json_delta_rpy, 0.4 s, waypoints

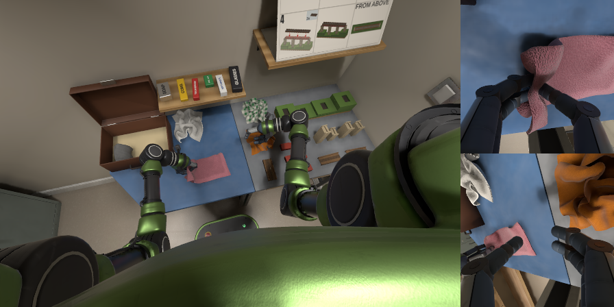R 499 -223 127, 14 52 -84, -22 -82 -53, 39, tips 0 -29 146, 12 28 147, -12 27 147. L 440 108 55, -2 -15 -99, -9 -98 15, 2, tips 0 9 142, 12 -10 145, -12 -10 144. Base. Camera 91 -15 939, 40 -10 -91, -24 -97 0

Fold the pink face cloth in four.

{"right": {"position": {"x": 0.0, "y": -0.1, "z": -0.1}, "thumb": {"thumb_x": 0.0, "thumb_y": 0.7, "thumb_z": 0.0}, "index": {"index_x": 0.0, "index_y": -0.2, "index_z": 0.0}, "middle": {"middle_x": 0.0, "middle_y": 0.2, "middle_z": 0.0}}, "left": {"position": {"x": -0.1, "y": 10.5, "z": -29.8}, "rotation": {"roll": 2.9, "pitch": -0.6, "yaw": -0.2}, "grip": 0.00, "thumb": {"thumb_x": 0.0, "thumb_y": -19.0, "thumb_z": -10.6}, "index": {"index_x": 0.0, "index_y": 15.2, "index_z": -7.2}, "middle": {"middle_x": 0.0, "middle_y": 16.5, "middle_z": -7.9}}}
